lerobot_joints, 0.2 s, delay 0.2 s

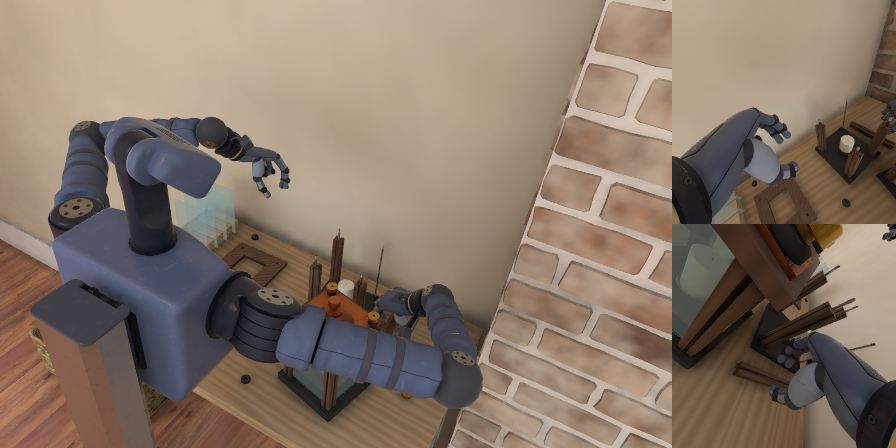R joints 64 70 -85 97 118 -43 -83, 500 -297 938, 24 4 -97, 11 99 7, 38, tips 15 20 124, 24 73 126, 6 73 126, -10 40 66, -21 39 59. L joints 93 50 -78 119 71 -63 68, 518 77 1195, 1 -37 -93, -97 22 -10, 38, tips 15 -21 124, 24 -73 126, 6 -73 126, -10 -40 66, -22 -39 59. Torso joints 782. Base. Camera -450 -606 1994, 71 36 -61, 51 -86 7
{"right_j1.pos": 63.9, "right_j2.pos": 70.4, "right_j3.pos": -85.2, "right_j4.pos": 96.6, "right_j5.pos": 118.1, "right_j6.pos": -43.0, "right_j7.pos": -82.5, "right_grip.pos": 40, "right_thumb_x.pos": 15.4, "right_thumb_y.pos": 20.3, "right_thumb_z.pos": 124.3, "right_index_x.pos": 23.8, "right_index_y.pos": 73.2, "right_index_z.pos": 125.6, "right_middle_x.pos": 6.1, "right_middle_y.pos": 73.4, "right_middle_z.pos": 125.7, "right_ring_x.pos": -9.9, "right_ring_y.pos": 39.9, "right_ring_z.pos": 65.9, "right_little_x.pos": -21.4, "right_little_y.pos": 38.7, "right_little_z.pos": 59.5, "left_j1.pos": 92.7, "left_j2.pos": 49.9, "left_j3.pos": -78.2, "left_j4.pos": 119.2, "left_j5.pos": 70.6, "left_j6.pos": -62.7, "left_j7.pos": 67.5, "left_grip.pos": 39, "left_thumb_x.pos": 14.9, "left_thumb_y.pos": -20.7, "left_thumb_z.pos": 124.1, "left_index_x.pos": 24.2, "left_index_y.pos": -73.5, "left_index_z.pos": 125.6, "left_middle_x.pos": 6.4, "left_middle_y.pos": -72.9, "left_middle_z.pos": 125.5, "left_ring_x.pos": -10.0, "left_ring_y.pos": -40.4, "left_ring_z.pos": 65.8, "left_little_x.pos": -21.7, "left_little_y.pos": -39.3, "left_little_z.pos": 59.3, "t1.pos": 781.6, "forward.pos": 0.0, "left.pos": 0.0, "turn_left.pos": 0.0}

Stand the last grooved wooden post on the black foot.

{"right_j1.pos": 62.8, "right_j2.pos": 64.8, "right_j3.pos": -87.1, "right_j4.pos": 90.3, "right_j5.pos": 120.8, "right_j6.pos": -46.7, "right_j7.pos": -97.2, "right_grip.pos": 40, "right_thumb_x.pos": 15.5, "right_thumb_y.pos": 20.4, "right_thumb_z.pos": 124.3, "right_index_x.pos": 23.9, "right_index_y.pos": 73.3, "right_index_z.pos": 125.6, "right_middle_x.pos": 6.1, "right_middle_y.pos": 73.4, "right_middle_z.pos": 125.7, "right_ring_x.pos": -10.0, "right_ring_y.pos": 39.9, "right_ring_z.pos": 66.1, "right_little_x.pos": -20.6, "right_little_y.pos": 38.8, "right_little_z.pos": 58.8, "left_j1.pos": 106.3, "left_j2.pos": 47.5, "left_j3.pos": -76.9, "left_j4.pos": 118.4, "left_j5.pos": 81.3, "left_j6.pos": -78.8, "left_j7.pos": 56.7, "left_grip.pos": 39, "left_thumb_x.pos": 14.8, "left_thumb_y.pos": -20.8, "left_thumb_z.pos": 124.1, "left_index_x.pos": 24.2, "left_index_y.pos": -72.9, "left_index_z.pos": 125.6, "left_middle_x.pos": 6.3, "left_middle_y.pos": -72.8, "left_middle_z.pos": 125.5, "left_ring_x.pos": -10.0, "left_ring_y.pos": -40.4, "left_ring_z.pos": 65.9, "left_little_x.pos": -21.0, "left_little_y.pos": -38.9, "left_little_z.pos": 59.1, "t1.pos": 781.6, "forward.pos": -0.1, "left.pos": 0.0, "turn_left.pos": 0.0}
